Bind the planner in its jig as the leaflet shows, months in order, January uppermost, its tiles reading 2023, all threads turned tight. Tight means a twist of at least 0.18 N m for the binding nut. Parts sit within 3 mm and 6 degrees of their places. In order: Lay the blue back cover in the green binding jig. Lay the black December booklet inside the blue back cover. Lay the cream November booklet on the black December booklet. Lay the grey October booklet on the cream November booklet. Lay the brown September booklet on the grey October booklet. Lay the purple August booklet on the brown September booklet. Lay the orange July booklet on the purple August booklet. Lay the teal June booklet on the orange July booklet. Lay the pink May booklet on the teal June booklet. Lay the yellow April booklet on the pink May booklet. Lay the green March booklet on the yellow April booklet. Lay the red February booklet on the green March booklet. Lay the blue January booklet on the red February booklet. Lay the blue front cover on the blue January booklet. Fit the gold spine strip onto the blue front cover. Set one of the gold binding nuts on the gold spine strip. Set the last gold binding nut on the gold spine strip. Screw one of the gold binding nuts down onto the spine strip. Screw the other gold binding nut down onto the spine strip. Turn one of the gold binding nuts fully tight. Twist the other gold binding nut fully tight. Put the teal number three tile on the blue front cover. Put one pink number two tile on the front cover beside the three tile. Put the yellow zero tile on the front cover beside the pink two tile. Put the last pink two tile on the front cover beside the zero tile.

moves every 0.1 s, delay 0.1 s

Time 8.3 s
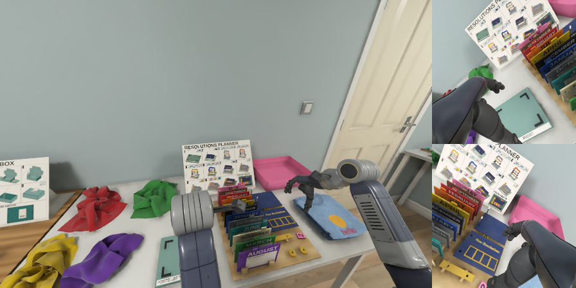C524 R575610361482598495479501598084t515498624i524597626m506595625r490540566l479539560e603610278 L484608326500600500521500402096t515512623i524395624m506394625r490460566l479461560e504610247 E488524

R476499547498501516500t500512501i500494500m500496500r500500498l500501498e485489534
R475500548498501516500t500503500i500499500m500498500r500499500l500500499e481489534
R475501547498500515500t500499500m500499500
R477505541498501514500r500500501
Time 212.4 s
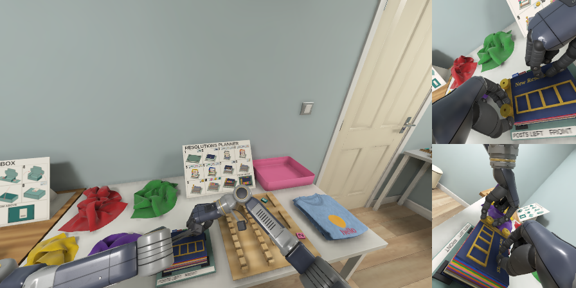C524 R476635341457590492412456481000t515539624i516559625m506544574r490540566l478539559e568624299 L455634323500600500550501413022t515472624i524436626m506435625r490460566l478461560e393592281 E488524

R498514499 Lt500497499i499502499m500502499r501500499l500500499
Lt501492498i499504499m500504498r501500497l501500497
Lt501489497i499506498m499506498
Lt500493499i500504499m500504499r500500497l501499497
Rt497469503 Li499505499m500504499r500500497l501499497
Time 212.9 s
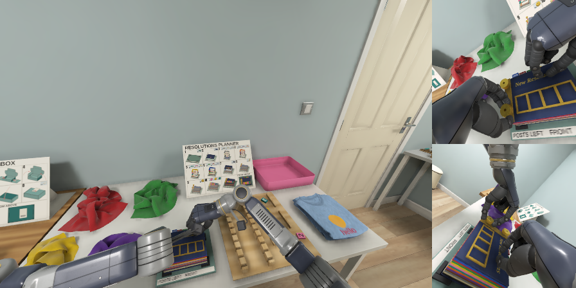C524 R476635341457590491412456481000t515538623i516559625m506544574r490540566l478539559e568624300 L455634323500600500550500413019t515470624i524437625m506436625r491460564l479461557e393592281 E488524

Rt497468503
Lr500500497l500500498
Lr500500497l500500498
hold
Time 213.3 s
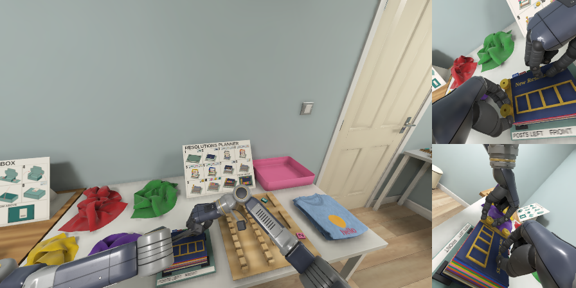C524 R476635341457590491412456481000t515538623i516559625m506544574r490540566l478539559e568624300 L455634323500600500550500413019t515471624i523437626m506436625r491460560l479460554e393592281 E488524

Lr499499497l500499498
L499501501
Rt497468503
Li500504499r500499499l500499499
Rt497467503 L500500500t501491498
Lt500493498i500503499r500499499
L500501500500508500500m500503499r500498499
